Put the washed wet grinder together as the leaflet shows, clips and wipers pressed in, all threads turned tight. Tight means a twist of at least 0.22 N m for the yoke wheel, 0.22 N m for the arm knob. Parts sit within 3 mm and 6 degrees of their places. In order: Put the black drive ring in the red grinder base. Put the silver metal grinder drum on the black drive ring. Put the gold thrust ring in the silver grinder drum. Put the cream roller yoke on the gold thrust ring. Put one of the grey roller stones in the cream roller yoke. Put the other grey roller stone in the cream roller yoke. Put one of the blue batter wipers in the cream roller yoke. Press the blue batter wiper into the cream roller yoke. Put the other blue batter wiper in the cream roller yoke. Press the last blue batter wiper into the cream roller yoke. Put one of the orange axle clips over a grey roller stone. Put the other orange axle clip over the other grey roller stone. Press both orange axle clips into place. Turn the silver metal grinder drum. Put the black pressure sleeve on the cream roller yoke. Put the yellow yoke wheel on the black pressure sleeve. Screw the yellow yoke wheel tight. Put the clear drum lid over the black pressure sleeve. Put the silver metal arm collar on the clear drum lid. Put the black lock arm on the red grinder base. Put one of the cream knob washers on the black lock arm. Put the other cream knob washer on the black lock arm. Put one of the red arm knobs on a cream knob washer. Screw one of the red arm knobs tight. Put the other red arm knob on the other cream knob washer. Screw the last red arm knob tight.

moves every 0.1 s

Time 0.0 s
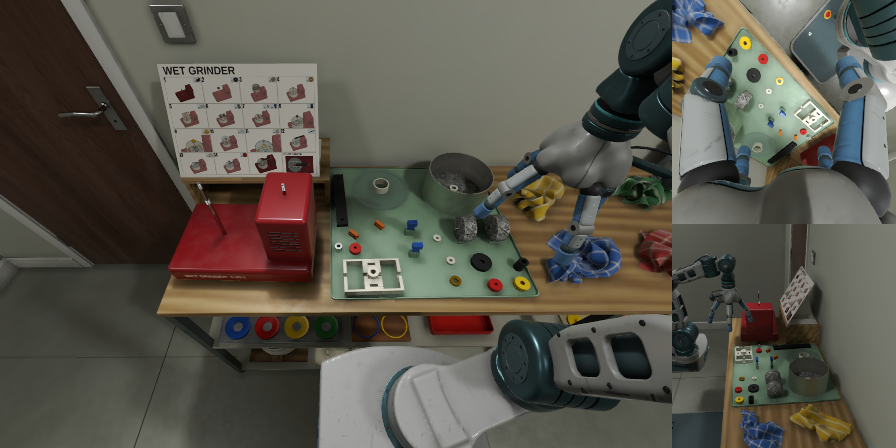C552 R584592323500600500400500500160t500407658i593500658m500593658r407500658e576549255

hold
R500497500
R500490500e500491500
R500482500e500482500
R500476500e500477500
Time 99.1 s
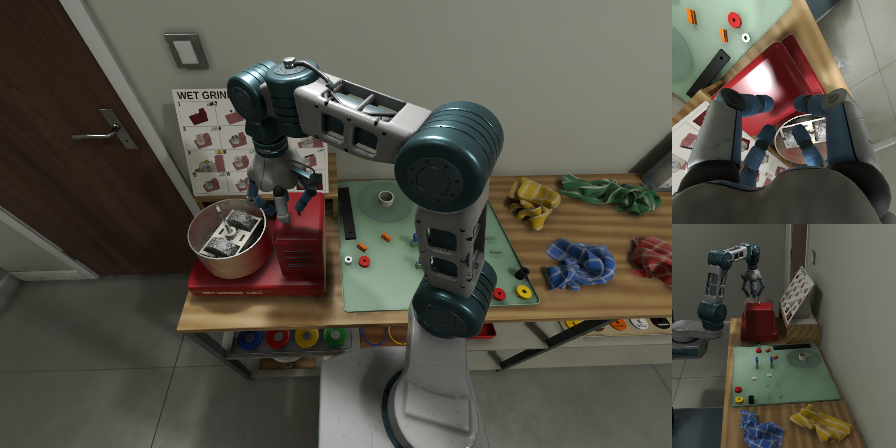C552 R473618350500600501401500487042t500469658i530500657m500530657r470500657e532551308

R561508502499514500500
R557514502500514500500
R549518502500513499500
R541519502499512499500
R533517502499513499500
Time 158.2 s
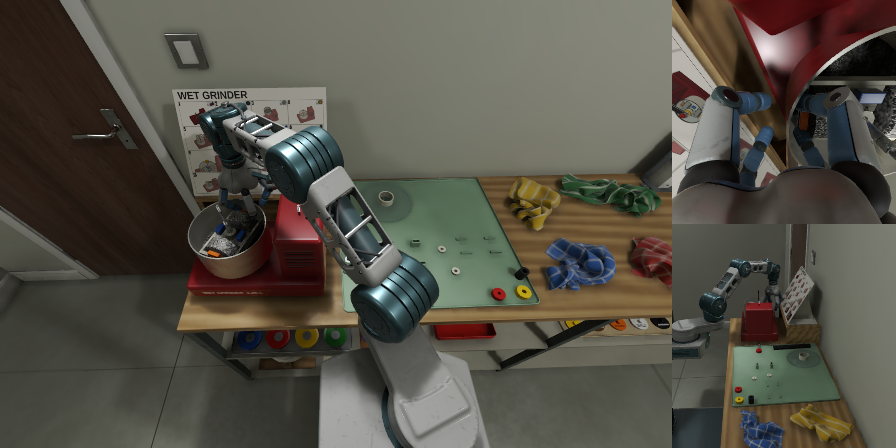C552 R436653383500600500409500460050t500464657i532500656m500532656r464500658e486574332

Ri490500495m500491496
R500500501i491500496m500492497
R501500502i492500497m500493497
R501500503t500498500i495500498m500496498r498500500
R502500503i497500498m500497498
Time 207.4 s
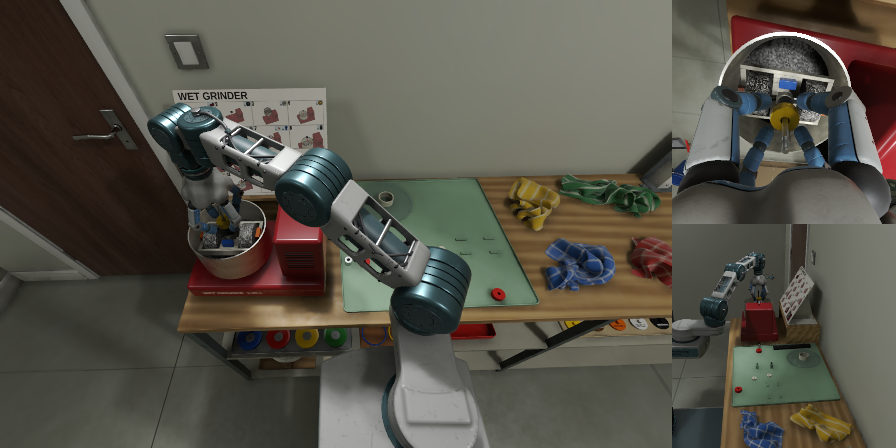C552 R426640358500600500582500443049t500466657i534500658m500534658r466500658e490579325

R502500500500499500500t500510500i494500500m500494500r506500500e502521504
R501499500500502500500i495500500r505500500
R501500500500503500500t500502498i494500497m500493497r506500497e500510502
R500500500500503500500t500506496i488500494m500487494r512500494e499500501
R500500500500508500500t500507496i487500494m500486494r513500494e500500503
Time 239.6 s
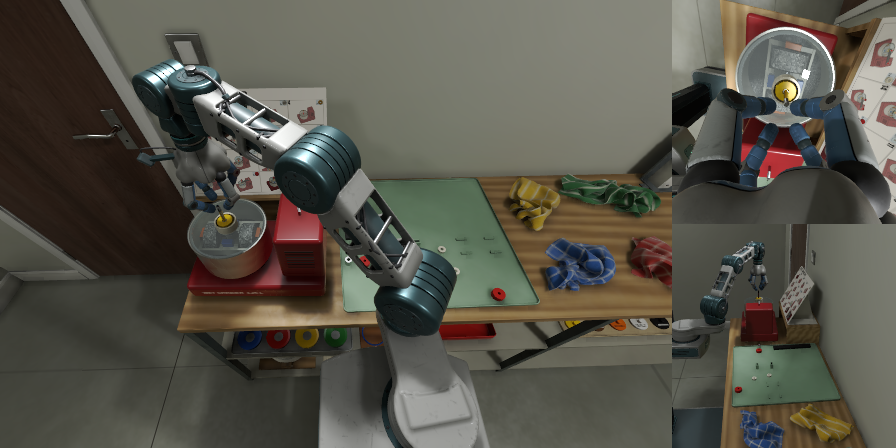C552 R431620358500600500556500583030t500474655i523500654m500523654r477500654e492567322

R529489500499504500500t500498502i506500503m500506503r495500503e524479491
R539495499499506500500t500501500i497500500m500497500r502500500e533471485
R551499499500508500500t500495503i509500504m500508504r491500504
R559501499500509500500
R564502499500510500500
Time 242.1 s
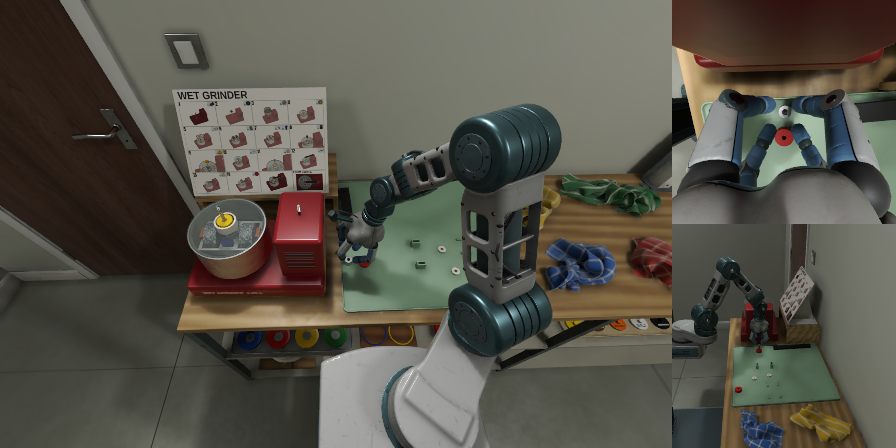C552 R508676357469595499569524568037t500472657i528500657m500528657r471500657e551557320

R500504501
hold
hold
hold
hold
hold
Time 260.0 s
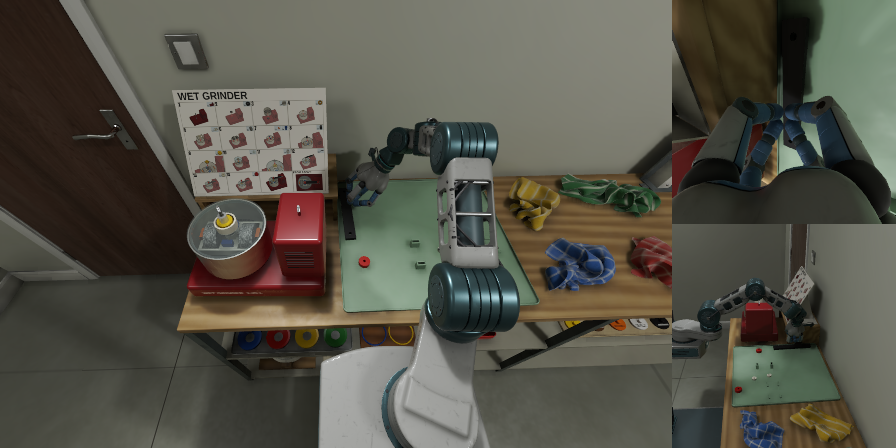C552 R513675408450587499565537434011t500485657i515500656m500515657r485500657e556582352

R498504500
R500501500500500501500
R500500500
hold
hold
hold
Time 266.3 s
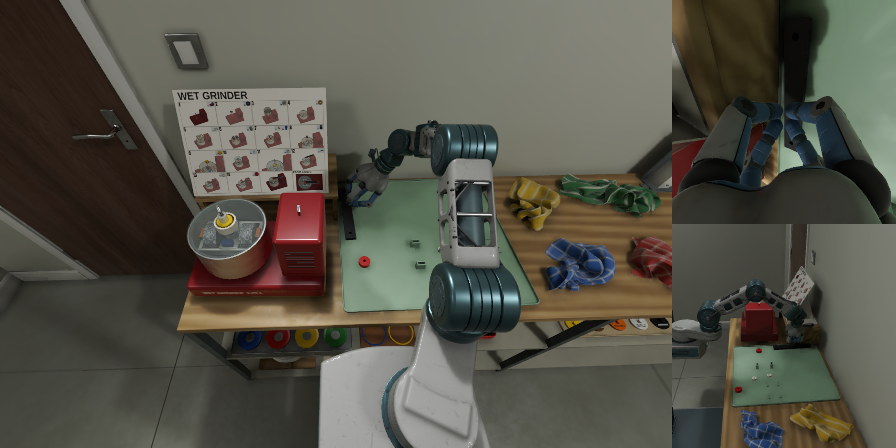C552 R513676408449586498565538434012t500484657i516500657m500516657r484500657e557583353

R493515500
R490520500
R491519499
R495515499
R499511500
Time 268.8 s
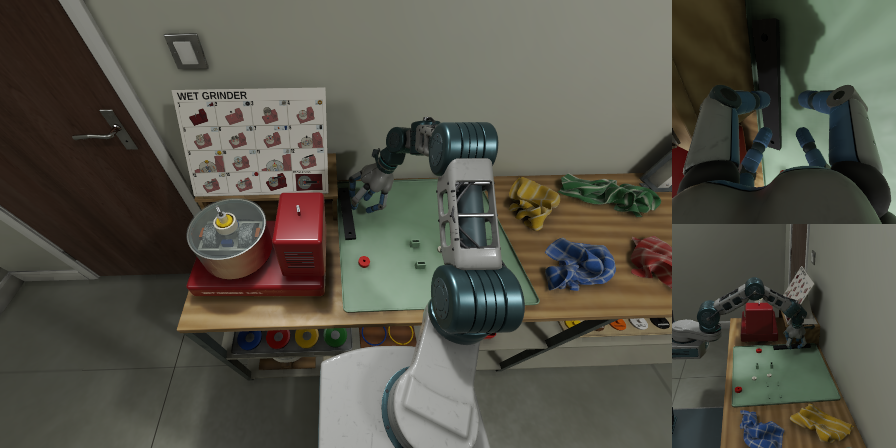C552 R520678409467594499571525434062t500459658i540500658m500541658r460500658e555581351

R492489500501500472500
R494490499501500474500r498500500
R496496499501500481500
R495502499500500488500
R498508500500500494500
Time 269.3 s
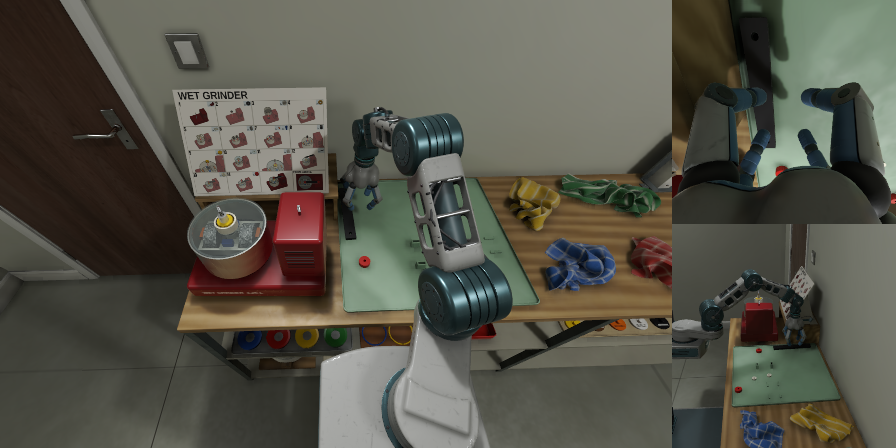C552 R518676409499600500575501434068t500456658i543500657m500543658r457500657e537576348

R499512500
R499509500
R499504500
R500501500
hold
hold
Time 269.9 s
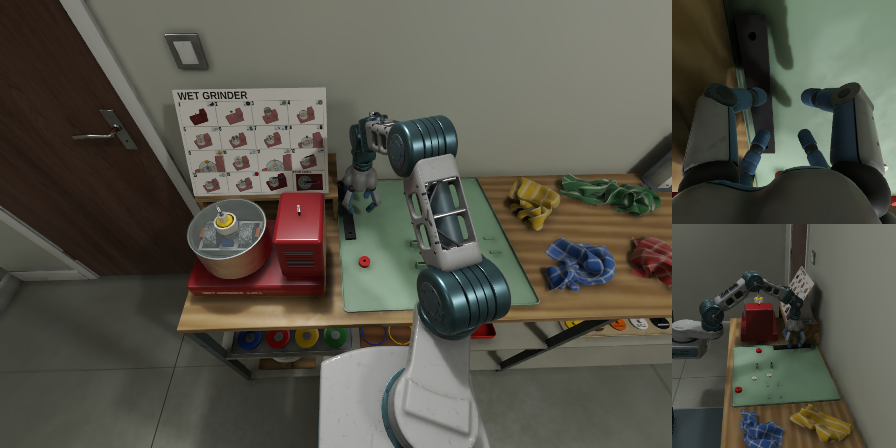C552 R518679409500600500575500434068t500456658i543500657m500543658r457500657e536578349

hold
hold
R500493500
R500486500t500507500i494500500m500493500r506500500
R499481500t500513500i488500500m500487500r512500500
R499481500500499501500t500513500i488500500m500487500r512500500
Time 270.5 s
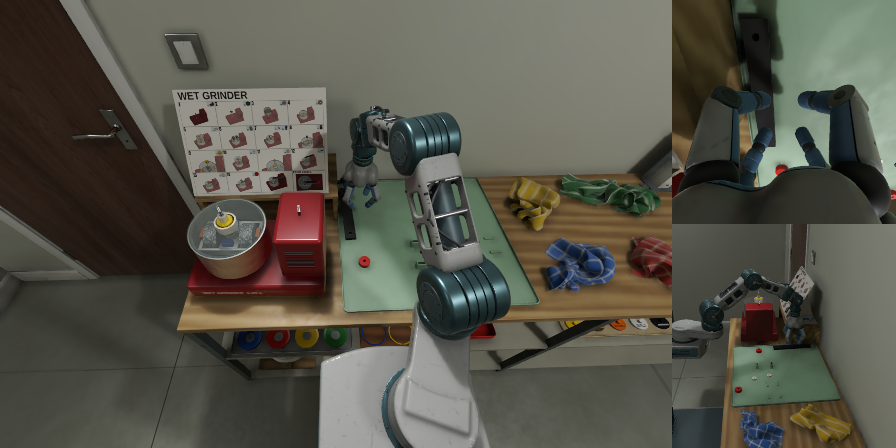C552 R518673409500600500576500434050t500466658i536500657m500535658r464500658e536576347

R498485500500500506500t500514499i488500500m500487499r512500500
R499491499499500512500t500514499i488500500m500487499r512500500
R499499500499500520500t500512500i488500500m500488500r512500500
R498505500498501526500t500505500i489500500m500493500r511500500
R497509499498501528500t500503500i495500500m500495500r506500500
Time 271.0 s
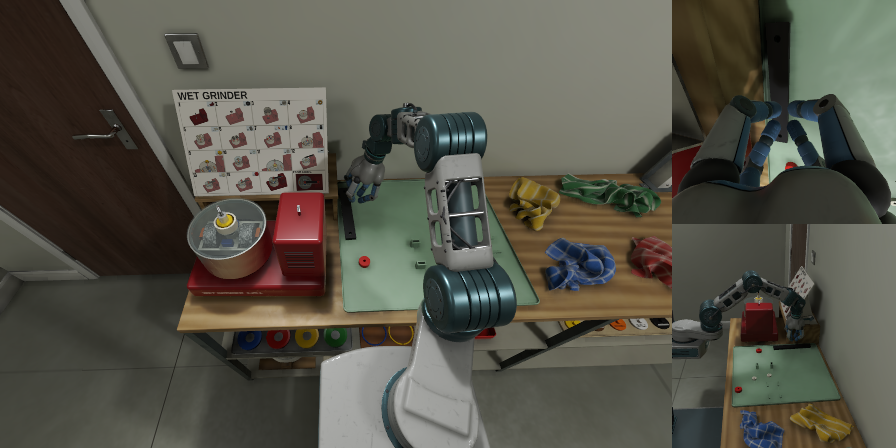C552 R516671409471596499572521434018t500482658i519500658m500519657r481500658e547575348

R496510499499500526500i499500499m500499499r502500499
R495510499499500519500t500506498i495500497m500494497r505500497
R495510499499500511500t500501500i499500500m500500501r501500500
R496507499500500506500t500503498i495500498m500495498r505500498
Rt500505497i491500496m500491496r510500496
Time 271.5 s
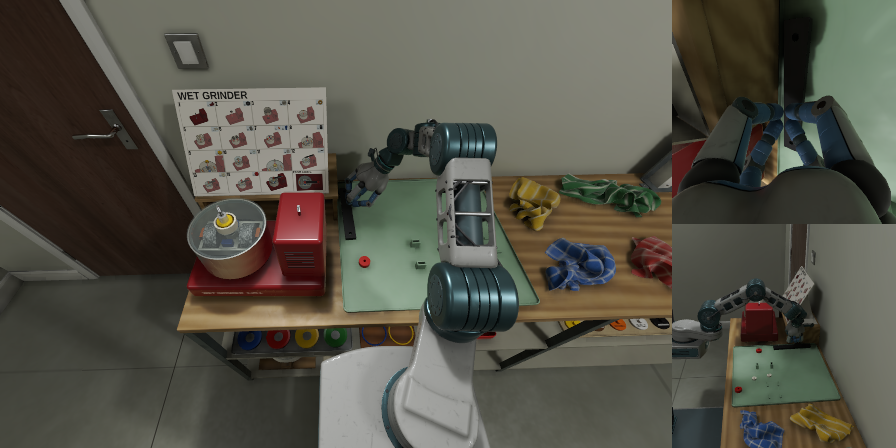C552 R513675408449586498565537434009t500487656i514500656m500514656r486500656e556583353

R501501500t500498501i500500501m500501501r499500501
hold
Rm500504502
Ri502500501
hold
hold
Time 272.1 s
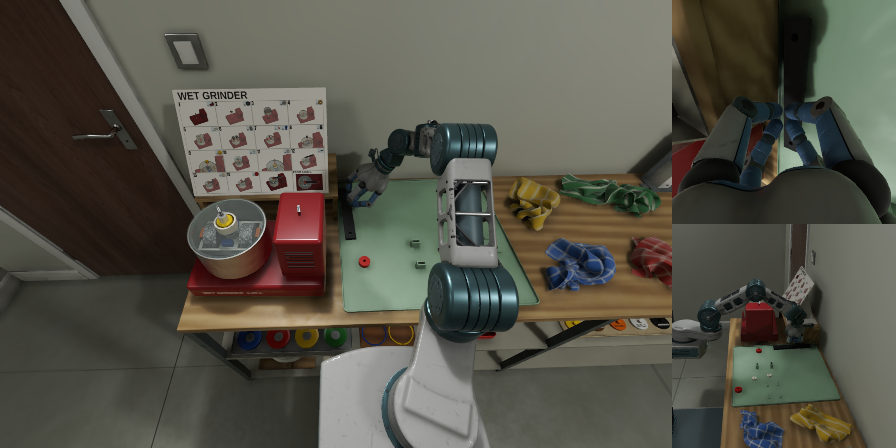C552 R513676408449586499565537434013t500484657i516500657m500516657r484500657e557583353

R496507500
R493515499
R490520499e496512505
R491519499
R495515500
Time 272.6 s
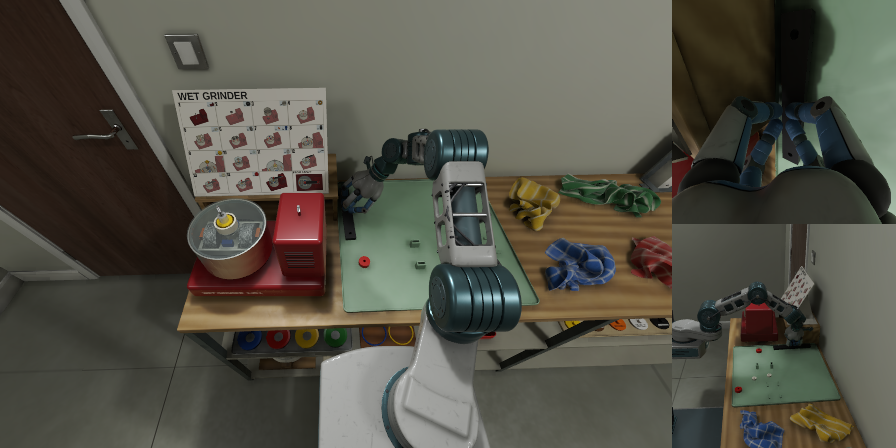C552 R509684408449586498565537434013t500484657i516500657m500516657r484500657e555587355

R499511500
R505505501
R511503500
R515502501i503500502m500503502
R517502501
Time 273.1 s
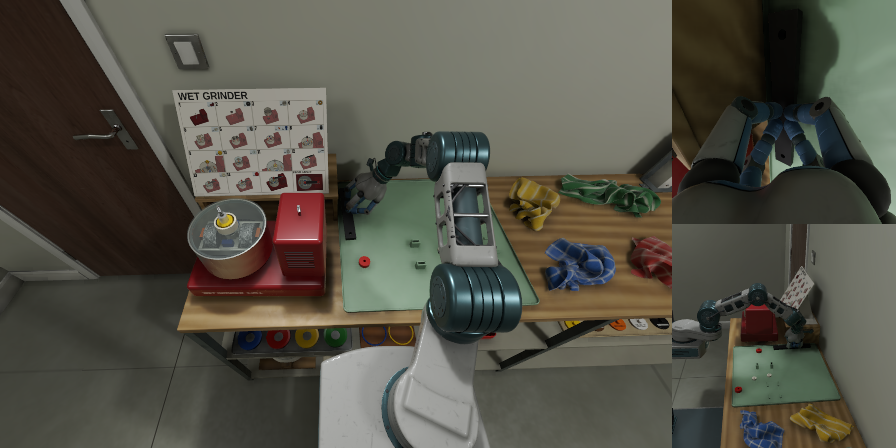C552 R513685409449586499565538434012t500484657i515500657m500514657r484500657e557589355

R517502501500500500500i505500502m500505503
R516500501i501500500m500501501
R514499501
R512500501m500499499
hold
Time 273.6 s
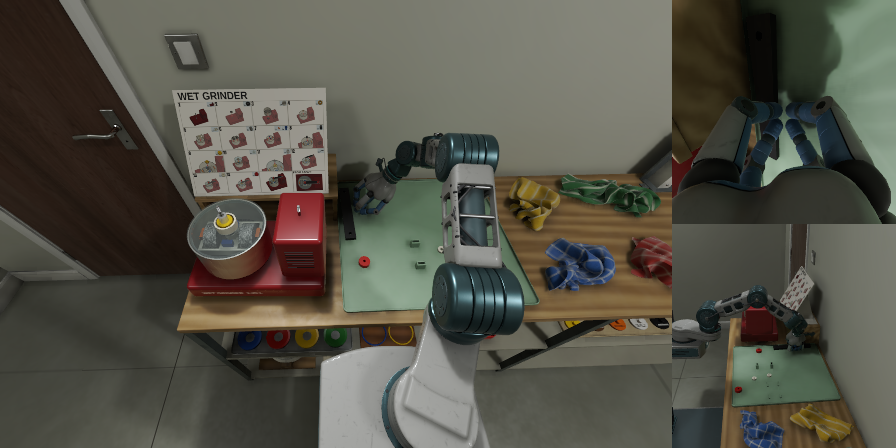C552 R520686409449586499565538434013t500484657i517500657m500516658r484500657e561590355

R503500500
hold
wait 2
R500496500
R499493500
R500490500
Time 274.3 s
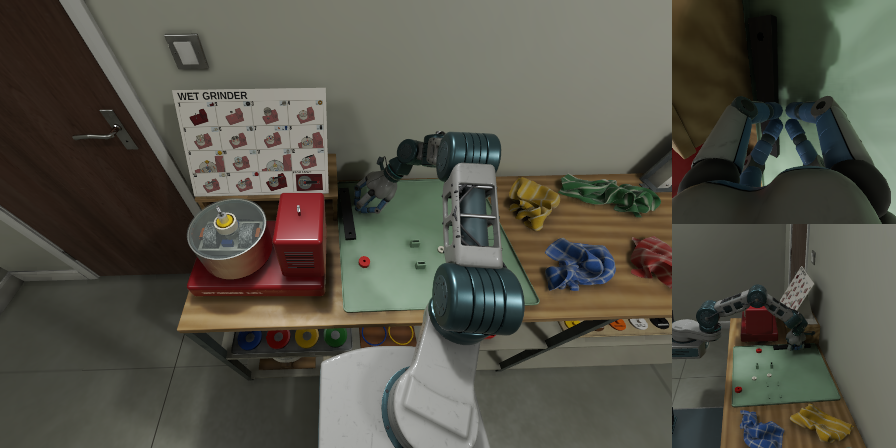C552 R521684409449586499565538434013t500484657i517500657m500516657r484500657e562589355

R499489500t500494500i506500500m500506500r493500500
R498488500500500495500t500482500i518500500m500518500r481500500
R496488500500500489500t500479500i526500500m500526500r474500500
R494489499500499481500t500480500m500521500
R494490500501500475500r488500500
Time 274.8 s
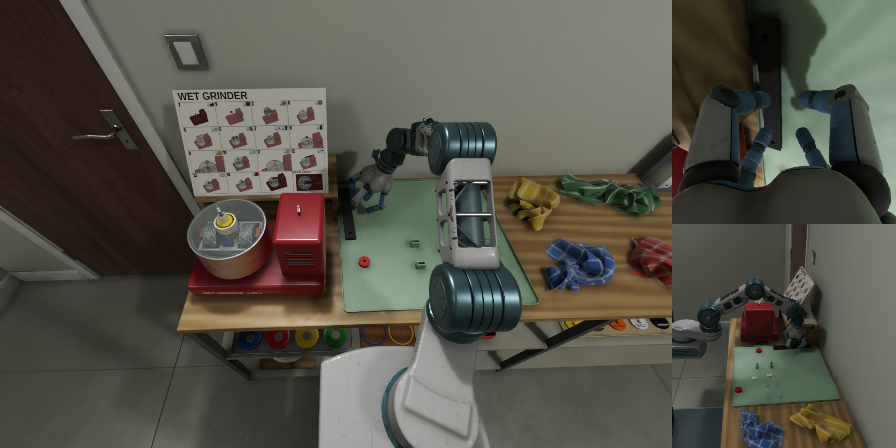C552 R520678409466594499571525434062t500460658i541500658m500540657r460500657e555582352

R494490500501500472500
R494491499501500473500e457491490
R495496499501500480500
R497500500501500487500
R498506500
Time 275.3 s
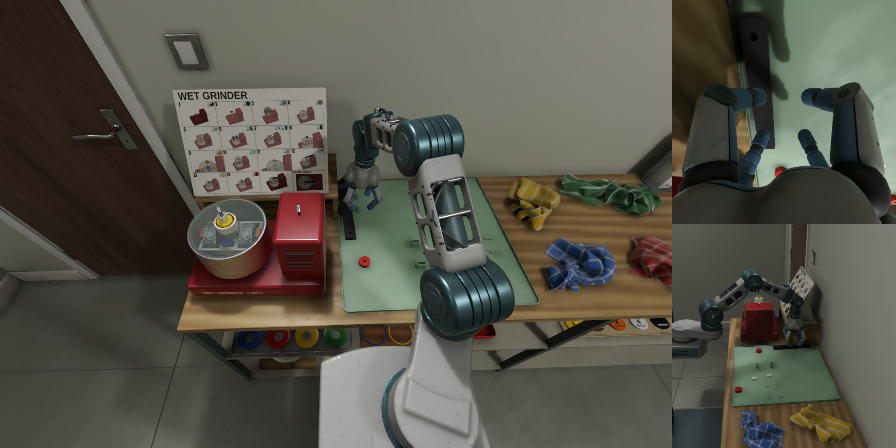C552 R518676409499600500575501434068t500456658i544500657m500543657r457500658e538577348

R498510500
R500508500
R501504500
hold
R500501500
hold
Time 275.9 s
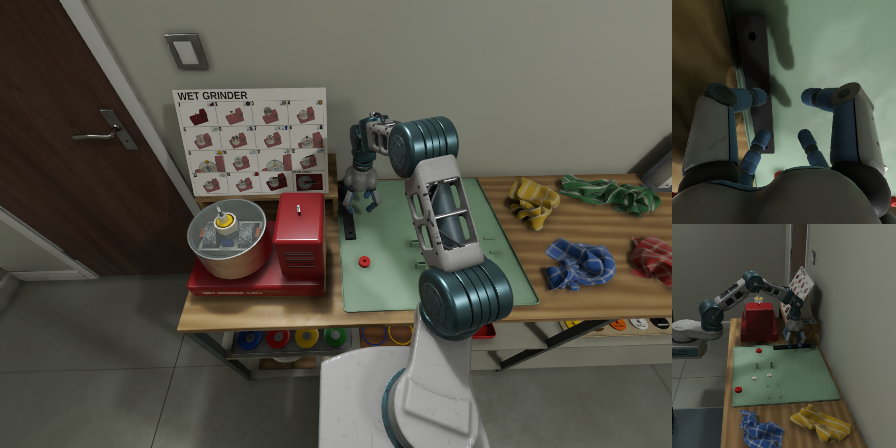C552 R518679409500600500576500435068t500456658i544500657m500543657r457500658e536578349

hold
hold
R500493500
R500485500t500506500i494500500m500494500r506500500
R499480499t500512500i488500500m500488500r512500500
R499481499500500501500t500512500i488500500m500488500r512500500
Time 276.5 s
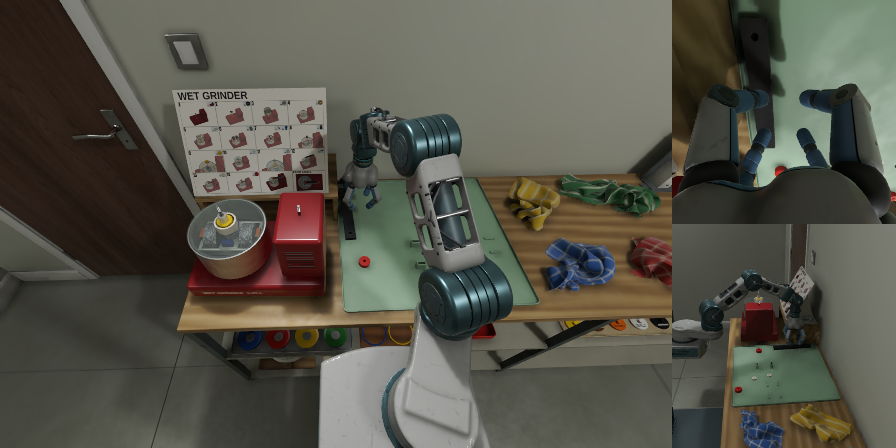C552 R518674409500600500576500435056t500463658i538500657m500538657r462500658e536576347

R498486500499500506500t500512500i488500500m500488500r512500500
R498492500499500512500t500512500i488500500m500488500r512500500
R499499500499500520500t500513500i488500500m500488500r512500500
R497504500499501526500t500503500i493500500m500494500r506500500
R496508500498501528500t500507497i490500496m500490496r511500496
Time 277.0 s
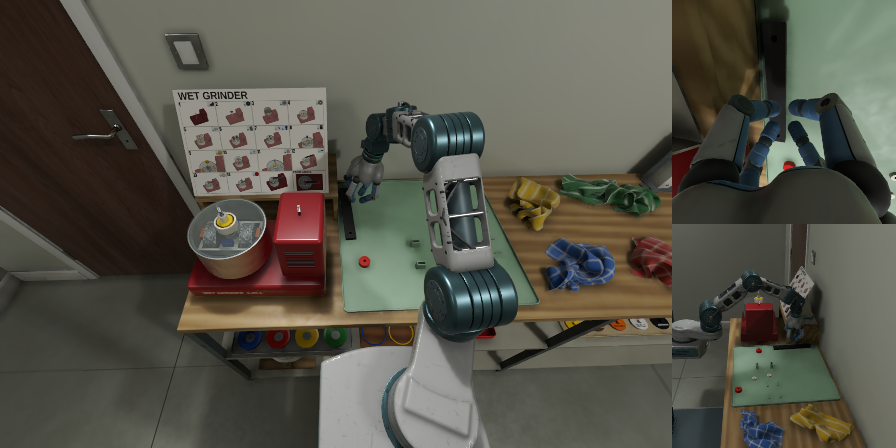C552 R516671409475597500573518434022t500480658i521500658m500521658r479500658e547575348

R495510499498500526500t500504500i495500500m500495500r505500500
R495511499499500519500t500507497i491500496m500491496r509500496
R495509499500500511500t500513493i481500489m500481489r519500489
R496506499500500506500t500502499i497500499m500498499r503500499
R498503499t500500501i499500500m500499500r501500500
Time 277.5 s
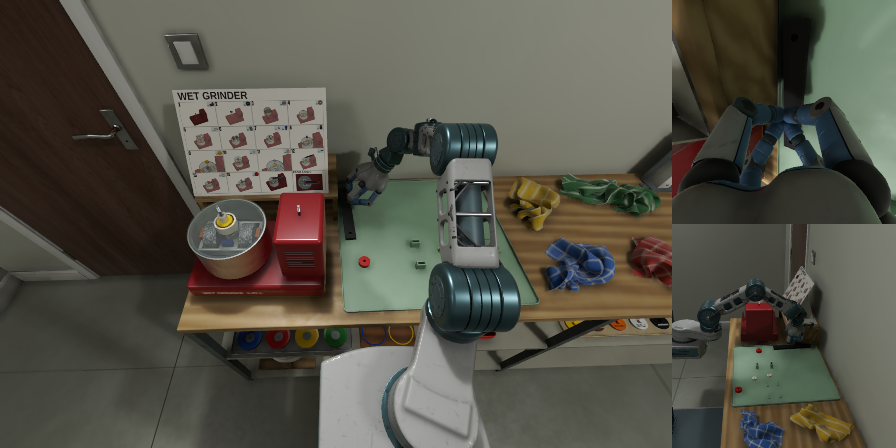C552 R513675408450586498565537434004t500488654i511500653m500511653r489500654e557583353

R500501500t500497502i503500502m500503502r497500502
Rt500496502i506500503m500506503r495500503
Rt500501500i499500500m500499500r501500500
Rt500506497i490500495m500491495r510500495
Rt500509495i485500492m500485492r515500492
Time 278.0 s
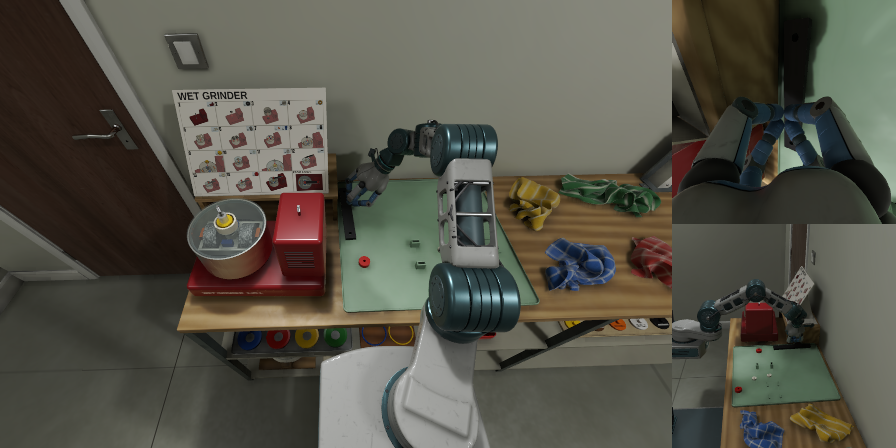C552 R513675409449586498565537434006t500487655i512500655m500512655r488500655e557583353

Rt500496502i504500503m500504503r495500503
Rr494500503
hold
Rt500499501m500502501
R498504500
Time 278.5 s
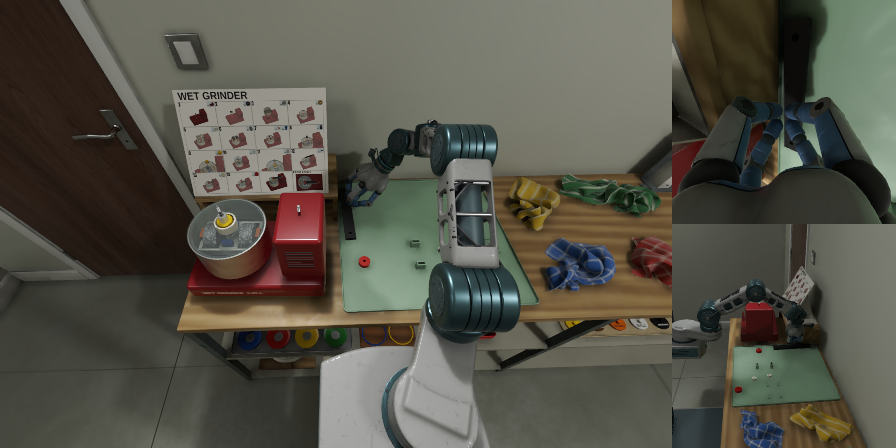C552 R513675409449586498565537434013t500484657i515500658m500516657r484500657e557583353

R495512500i501500500
R492518499
R491520499
R493517499
R496513500501500500500
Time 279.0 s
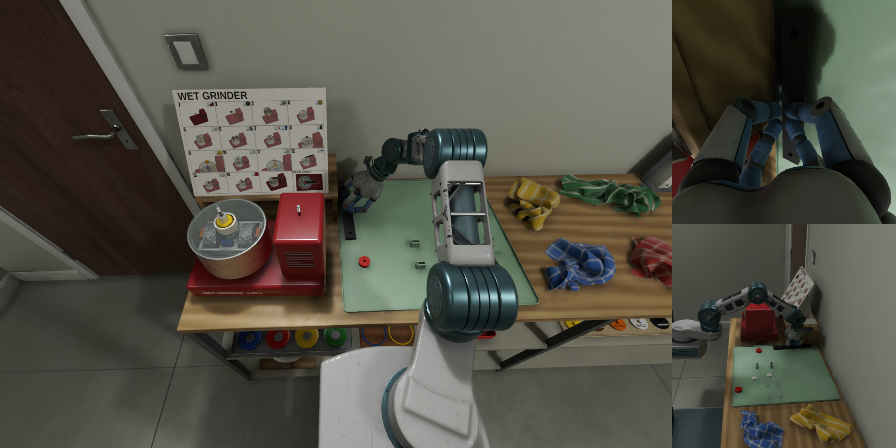C552 R509684408449586498565537434013t500484658i516500658m500516658r484500657e554587355

R502508501
R509504500
R514503501
R517502501i504500502m500504502
R517502502m500505502
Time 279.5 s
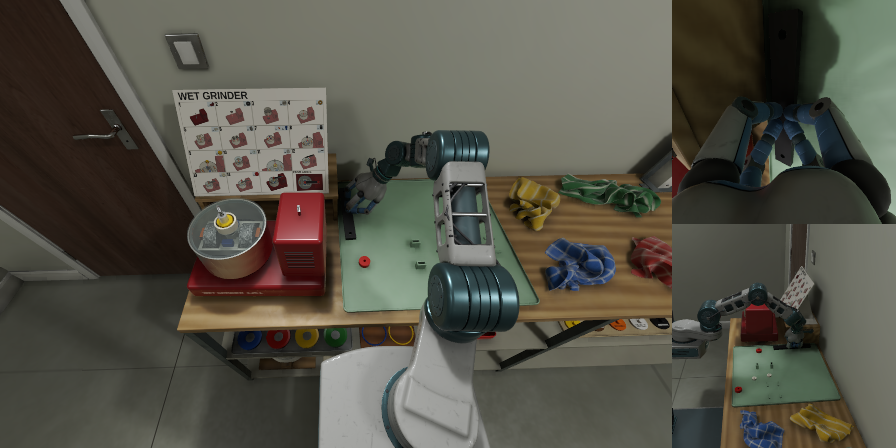C552 R513685409449586499565538434011t500484658i514500657m500514656r484500657e557588355

R516501502
R515500501i501500500m500501500
R513500501i499500500m500499500e510505500
R510500501i499500500m500499500e509505499
hold
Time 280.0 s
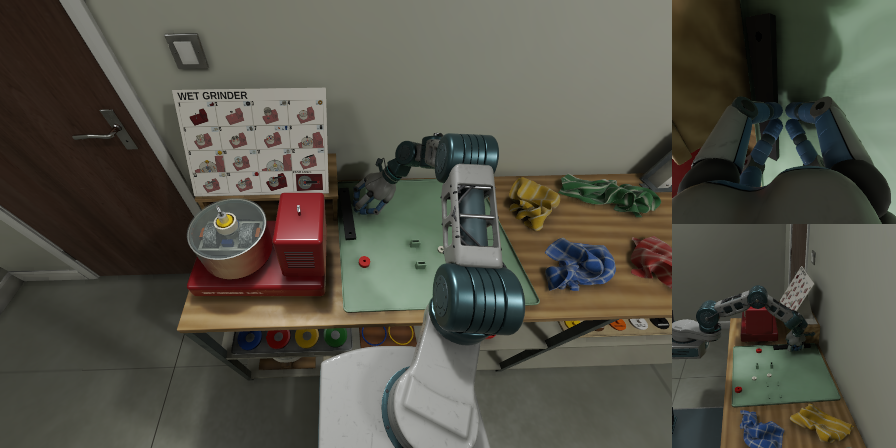C552 R520686409449586499565538434013t500484658i516500658m500516658r484500657e562590355

hold
hold
hold
R500496500
R500493500
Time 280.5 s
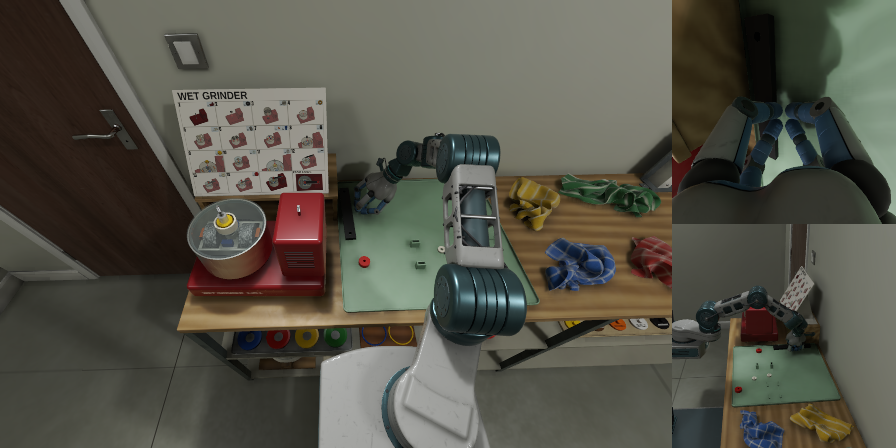C552 R521685409449586499565538434013t500484658i516500658m500516658r484500657e562590355

R500490500
R500489500t500494500i506500500m500505500r494500500
R498488500500500495500t500483500i518500500m500517500r482500500
R497488500500500488500t500479500i527500500m500526500r474500500
R494488499500499480500t500480500r479500500
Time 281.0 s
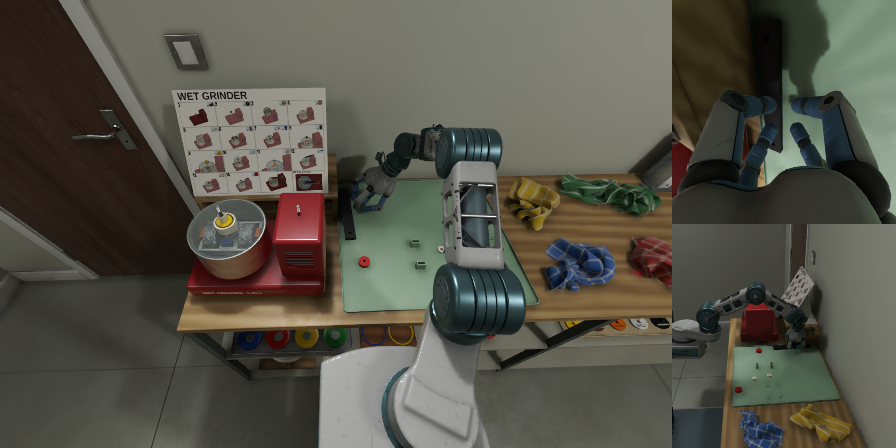C552 R520680409455590499568533434043t500469658i531500658m500531658r469500658e559584352

R494489500501500474500
R493490500501500472500
R494491499501500473500
R495495499501500480500m500501500
R496500499501500488500
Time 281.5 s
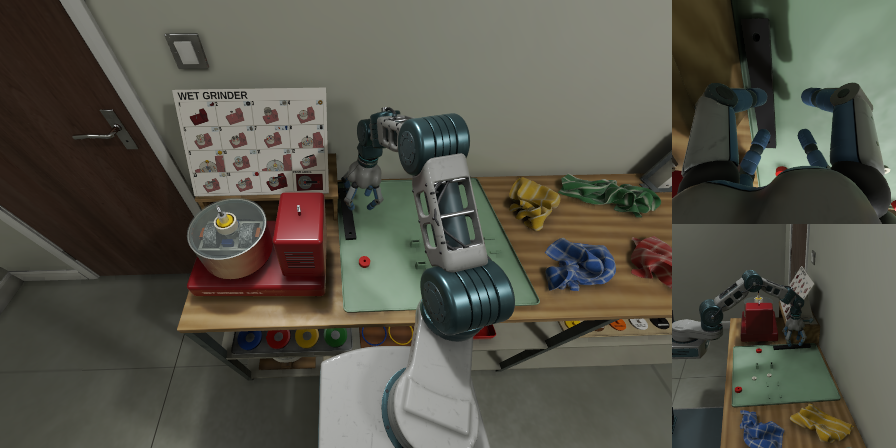C552 R519676409495600500575504434067t500457658i544500658m500543658r457500657e539576348

R498507499
R499511500
R499509500
R500504501
R500501500
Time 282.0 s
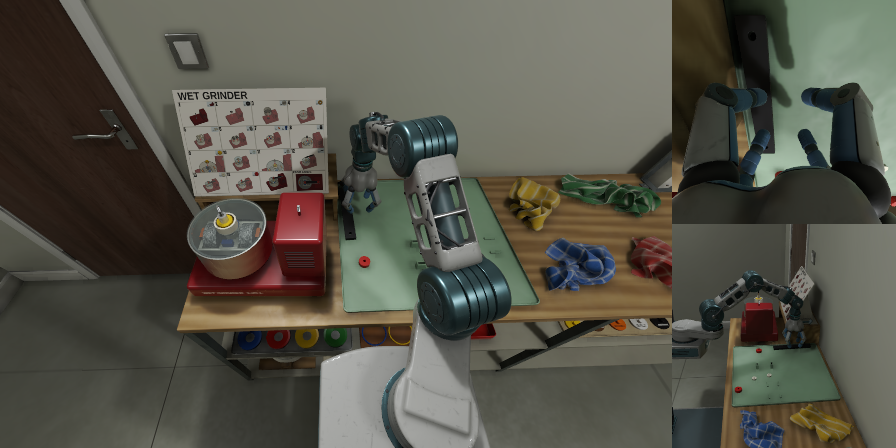C552 R518679409500600500575500434067t500457658i544500658m500543658r457500657e536578349

hold
hold
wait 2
R500493500
R500486500t500507500i493500500m500493500r506500500
R499481500t500513500i487500500m500487500r512500500
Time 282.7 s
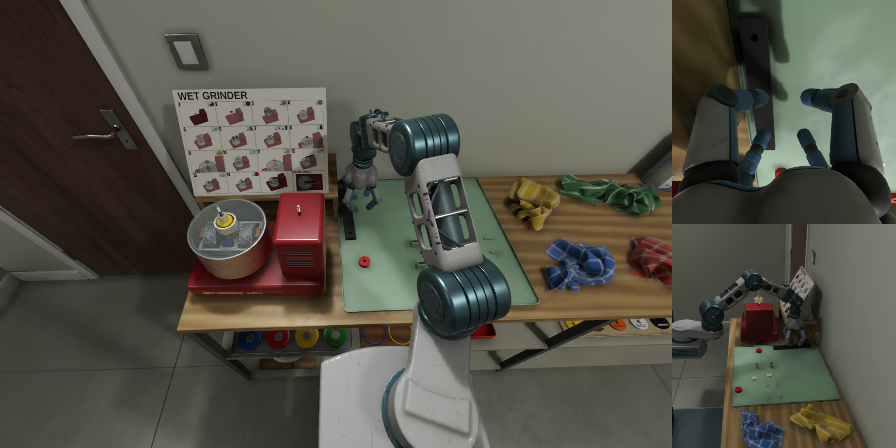C552 R518675409500600501575500434060t500461658i540500658m500540658r460500657e536576348

R499480500499500501500t500513500i487500500m500487500r512500500
R498485500499500506500t500513500i487500500m500487500r512500500
R498492499499500512500t500513500i487500500m500487500r512500500
R499499499499500520500t500512500i487500500m500487500r512500500
R498504500499500526500t500506500i493500500m500494500r511500500
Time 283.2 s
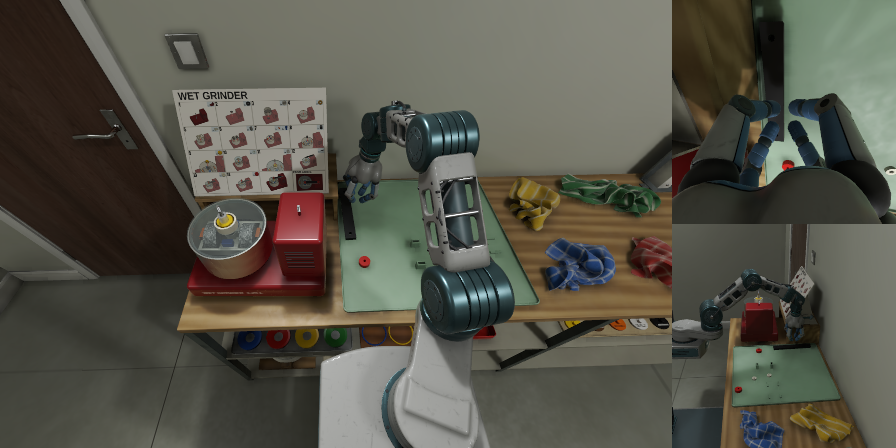C552 R516671409480598499574515434019t500482658i520500658m500520658r479500658e543574347

R497508499499501528500t500504499i494500499m500495499r505500499
R496511499499501526500t500503499m500497499e536523513
R494511498499500519500t500505498i492500497m500492497r505500498e525522511
R496510498499500511500t500501500i497500499m500497499r502500500
R496506499500500506500t500498501i501500501m500500501r501500501
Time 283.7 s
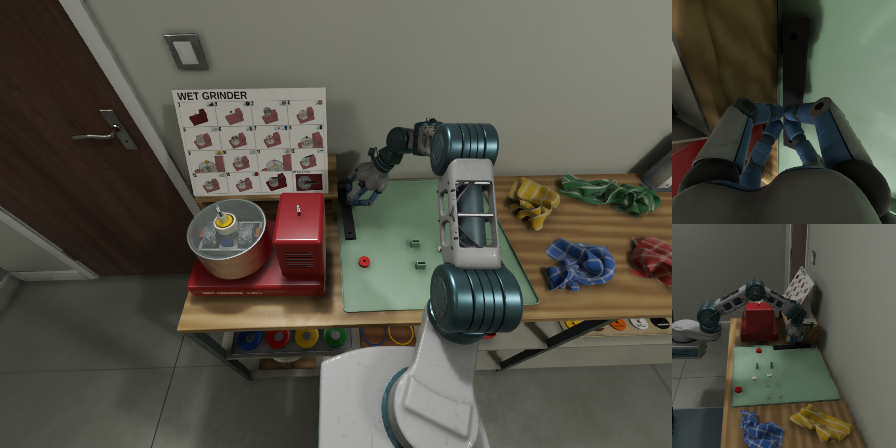C552 R513675408450587498566536434009t500486657i514500656m500514656r485500657e557582352

R498504500
Rt500499500i502500501m500502501
hold
hold
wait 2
R497507500
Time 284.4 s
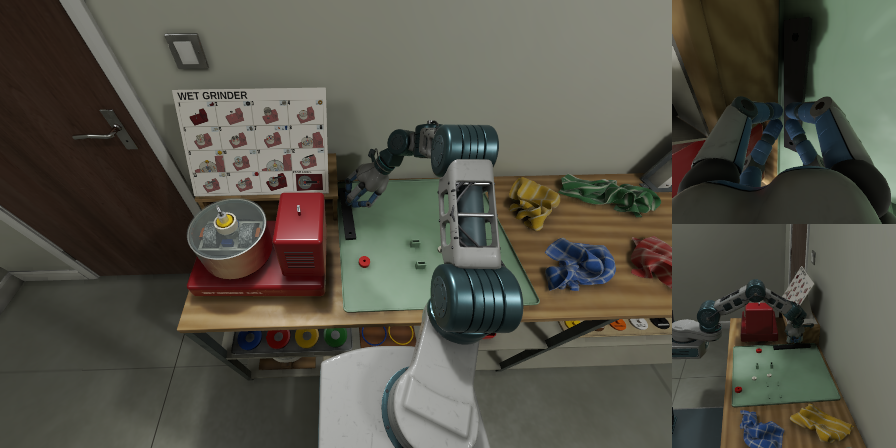C552 R513676408449586499565538434013t500484657i516500658m500516658r484500658e557583352

R493515499
R490519499
R491519499
R495515500
R499511500
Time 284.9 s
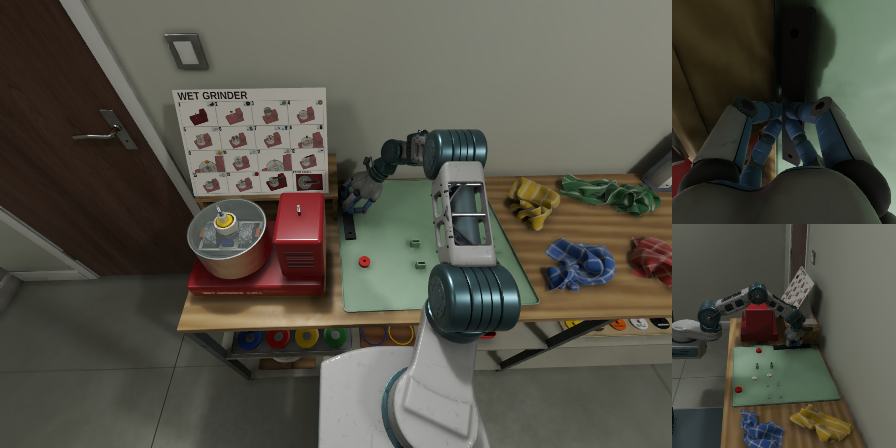C552 R509684408449586498565537434013t500484657i516500658m500516658r484500658e555588355

R505505501
R511504500
R515503501i503500501
R517502501m500505502
R517502501i505500502m500506503
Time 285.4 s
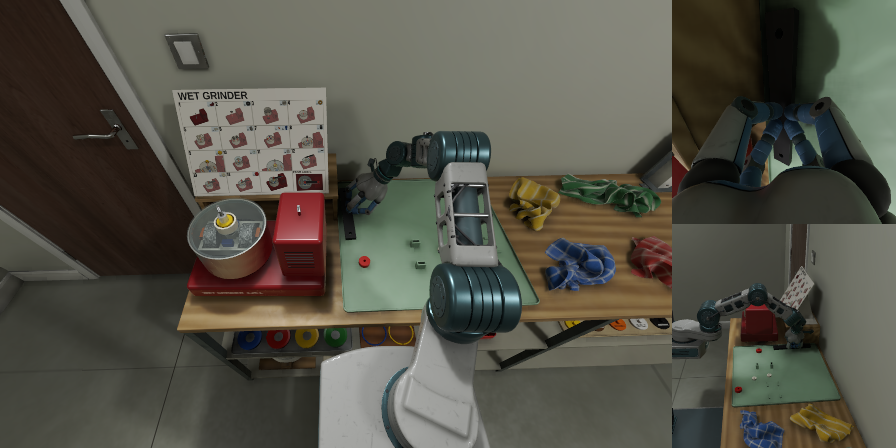C552 R514686408449586499565538434011t500484657i515500657m500515657r484500658e558589355

R516500502i502500501m500502501
R515499501
R512500501i499500500
R507500500i499500500m500499499
hold
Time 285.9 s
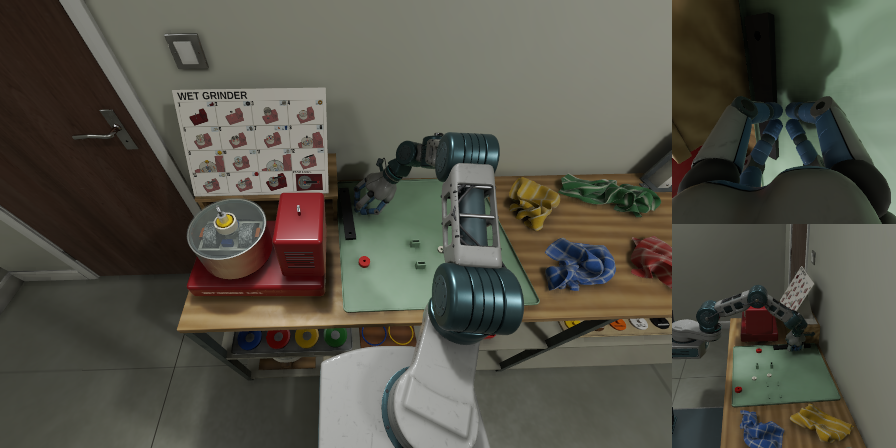C552 R521686409449586499565538434014t500484657i516500658m500517658r484500658e561589355

Rm500499500
R500500500
hold
R500498500
R500495500
R500491500
R500489500
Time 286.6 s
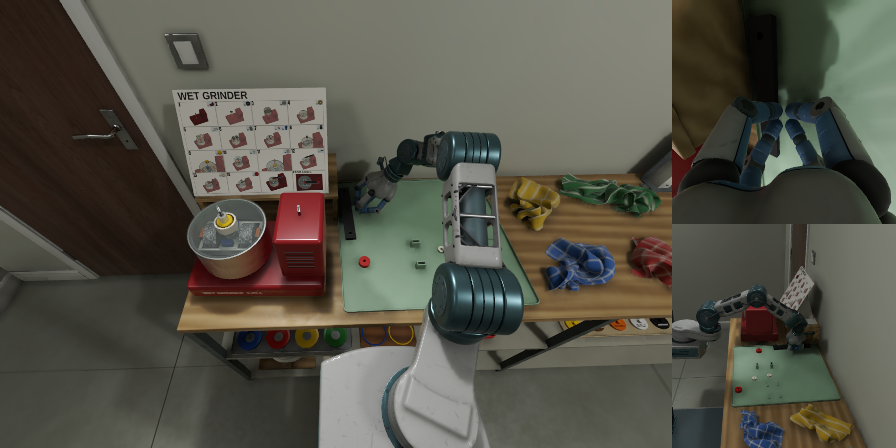C552 R521684409449586499565538434013t500484657i516500658m500516658r484500658e562588354

R499488500500500498500t500488500i512500500m500512500r488500500
R497487500500500493500t500480500i524500500m500524500r476500500
R495487500500499485500t500477500i525500500m500525500r475500500
R494488500501499476500t500483500e465477487
R494489500501500472500
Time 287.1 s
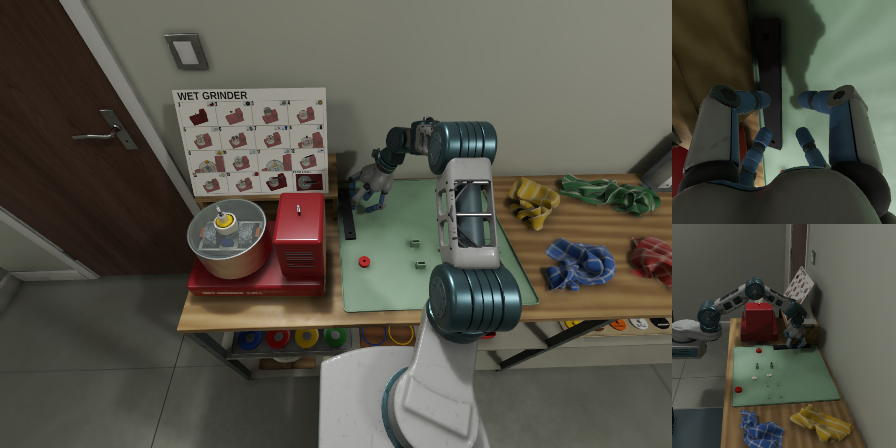C552 R520678409467594499571525435061t500460657i540500658m500540658r459500658e553580351

R494489499501501471500
R495493499501500477500
R495499499501500485500
R498505500500500492500
R499511500500500496500
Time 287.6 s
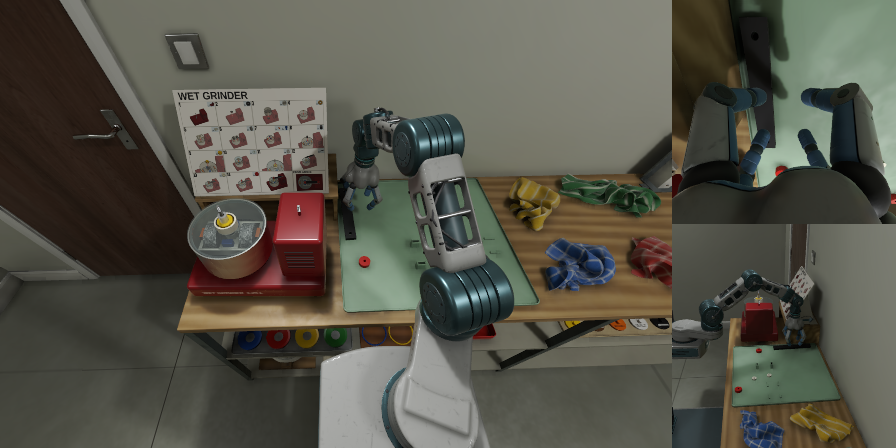C552 R518676409498600500575501434068t500456657i543500658m500543658r457500658e537577348

R499511500
R500507500
hold
hold
R500500500
hold
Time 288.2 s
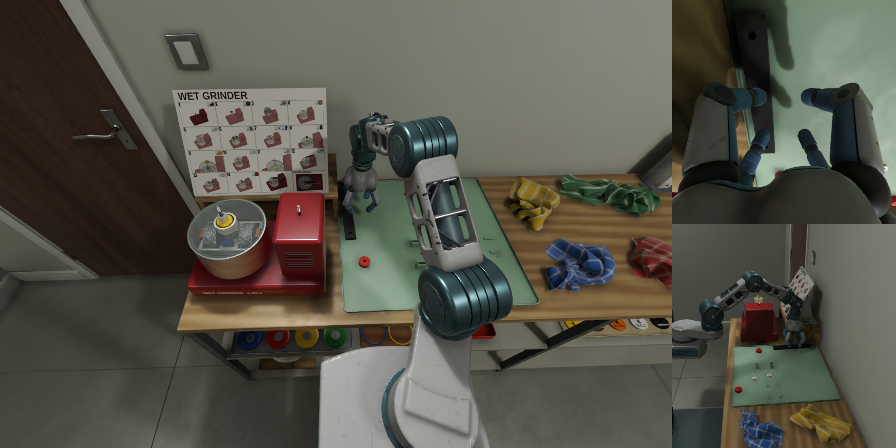C552 R518679409500600500575500434068t500456657i543500658m500543658r457500658e536578349

hold
hold
R500493500
R500486500t500506500i493500500m500493500r507500500
R500481500t500512500i487500500m500487500r513500500
R499480500500500501500t500512500i487500500m500487500r513500500
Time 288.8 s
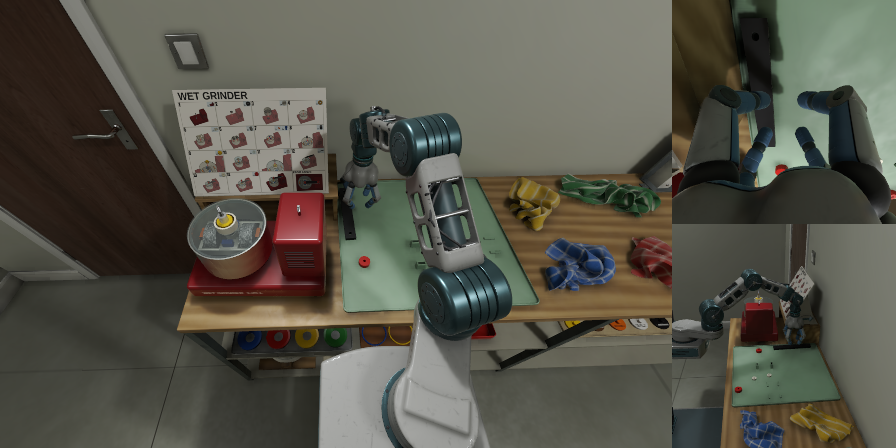C552 R518673409500600500575500434051t500465657i535500658m500535658r465500658e536576347

R498485500500500506500t500512500i487500500m500487500r513500500
R498492500499500512500t500512500i487500500m500487500r513500500
R499499500499500520500t500512500i487500500m500487500r513500500
R497504500499500526500t500503499i495500498m500495498r504500498
R496508499498501528500t500510496i484500493m500484493r516500493
